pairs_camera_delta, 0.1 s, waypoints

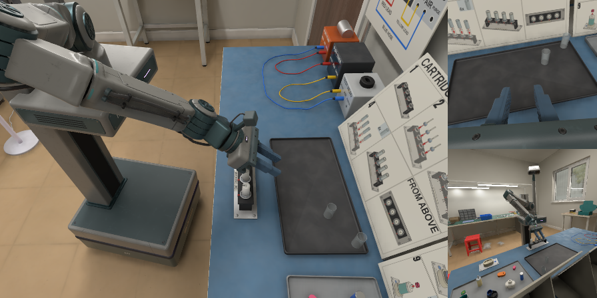R 124 38 676, 82 45 36, -14 75 -64, 33. Base. Camera 652, -4 -65 -76

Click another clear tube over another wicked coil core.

position x=+43 y=+24 z=-16 rotation rx=-0.1 ry=-0.3 rz=-0.2 grip=-1 | base forward=+0 left=+0 turn_left=+0.0
